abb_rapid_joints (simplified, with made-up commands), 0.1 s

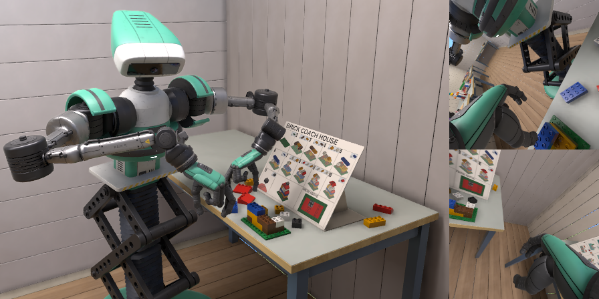R joints 90 61 -76 113 79 -61 16, 520 -150 961, 0 1 -100, 79 61 1, 44, tips 15 17 124, 24 77 125, 6 77 125, -10 40 66, -22 39 60. L joints 86 68 -85 120 118 -72 -89, 361 148 885, 13 -12 -98, 65 76 0, 66, tips 15 -6 124, 24 -87 125, 6 -87 125, -10 -40 66, -21 -40 59. Torso joints 217. Base. Camera 1222 -841 1426, -66 69 -30, 73 69 -1
T_ROB_R: MoveAbsJ [89.9,61.2,-75.7,113.5,78.8,-61.3,16.2], v10, fine, tool0;
T_ROB_R: g_MoveTo 44.3;
T_ROB_R: Set_thumb [14.6,17.3,124.1];
T_ROB_R: Set_index [24.1,76.6,125.5];
T_ROB_R: Set_middle [6.0,76.7,125.4];
T_ROB_R: Set_ring [-9.8,40.2,66.2];
T_ROB_R: Set_little [-21.5,39.1,59.6];
T_ROB_L: MoveAbsJ [85.9,67.7,-84.9,119.7,118.5,-72.3,-89.1], v10, fine, tool0;
T_ROB_L: g_MoveTo 66.3;
T_ROB_L: Set_thumb [15.2,-5.7,124.0];
T_ROB_L: Set_index [23.7,-87.1,125.1];
T_ROB_L: Set_middle [6.4,-87.0,125.3];
T_ROB_L: Set_ring [-9.6,-40.1,65.6];
T_ROB_L: Set_little [-21.5,-39.6,59.2];
Set_torso [216.9];
Set_base [0.0,0.0,0.0];

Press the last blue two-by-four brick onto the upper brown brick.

T_ROB_R: MoveAbsJ [89.9,61.2,-75.7,113.6,78.8,-61.3,16.3], v10, fine, tool0;
T_ROB_R: g_MoveTo 44.5;
T_ROB_R: Set_thumb [14.5,17.6,124.0];
T_ROB_R: Set_index [24.1,76.7,125.4];
T_ROB_R: Set_ring [-9.9,40.7,65.4];
T_ROB_R: Set_little [-21.1,38.6,59.4];
T_ROB_L: MoveAbsJ [85.8,67.7,-84.9,119.8,118.4,-72.2,-89.1], v10, fine, tool0;
T_ROB_L: Set_thumb [15.3,-5.8,124.0];
T_ROB_L: Set_index [23.7,-87.3,125.1];
T_ROB_L: Set_middle [6.6,-87.2,125.3];
T_ROB_L: Set_ring [-9.7,-40.5,65.5];
T_ROB_L: Set_little [-20.9,-39.6,58.5];
Set_base [-0.3,-1.4,0.9];
